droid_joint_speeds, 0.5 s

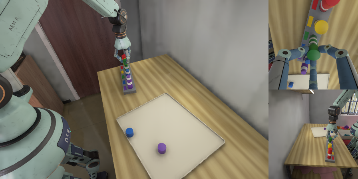R joints -37 44 83 -4 49 60, 460 356 140, 0 0 -100, 94 -35 0, 27, tips 0 -21 146, 19 11 146, -19 11 146. Torso joints 310. Base. Camera 328 -394 551, 16 74 -66, 95 -30 -11

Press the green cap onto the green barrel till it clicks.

[0.01, 0.05, 0.03, 0.02, -0.09, -0.02, 0.91, 0.000, 0.000, 0.000, 0.000, 0.000, 0.000, 0.000, 0.000, 0.000, 0.000, 0.000, 0.000, 0.000]
